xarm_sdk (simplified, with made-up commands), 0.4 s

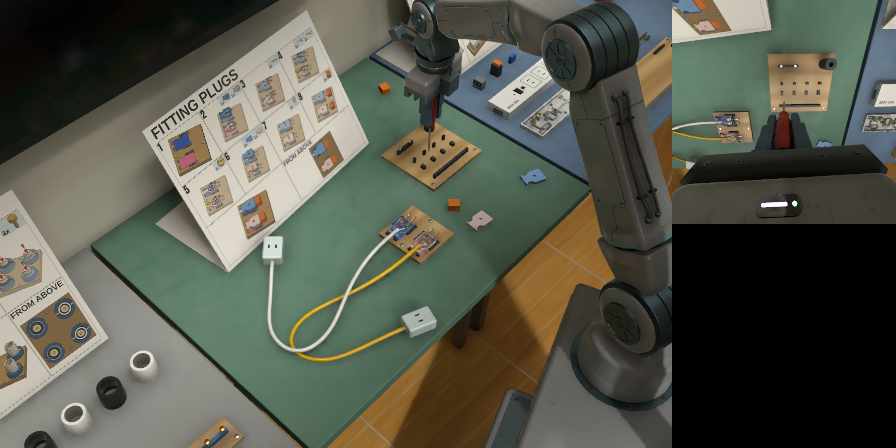R 514 -297 910, -1 -1 -100, -24 -97 2, 20. Base. Camera 147 788 1932, 30 -57 -76, -90 -44 -2
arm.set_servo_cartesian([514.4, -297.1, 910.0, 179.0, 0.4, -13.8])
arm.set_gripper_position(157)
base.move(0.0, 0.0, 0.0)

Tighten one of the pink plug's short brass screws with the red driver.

arm.set_servo_cartesian([479.9, -206.2, 900.4, 179.8, 0.4, 34.4])
arm.set_gripper_position(114)
